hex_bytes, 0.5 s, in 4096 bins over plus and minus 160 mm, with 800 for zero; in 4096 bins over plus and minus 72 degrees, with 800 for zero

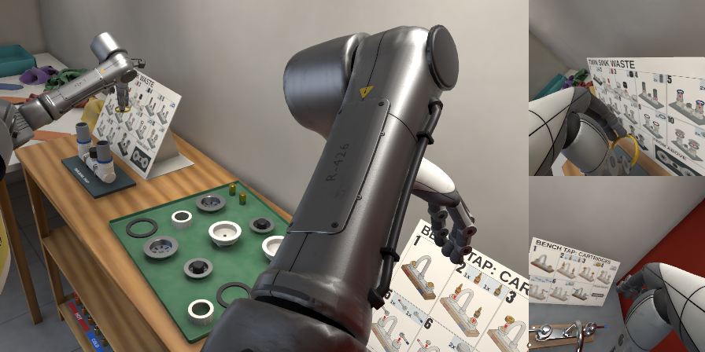R 176 354 447, 0 100 0, 99 0 14, 104, tips 9 -10 133, 25 112 135, 7 113 135, -11 113 131. L -416 599 1407, 0 100 0, 23 0 -97, 28, tips 14 -26 134, 26 -67 136, 7 -72 136, -11 -46 60. Base. Camera 843, 3 51 86, 100 -5 0

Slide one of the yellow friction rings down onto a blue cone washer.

80080080080080080000080080080080080080080080080080080080031F57B9A58047FC71DDE9800800800800800800800800800800800800800800800
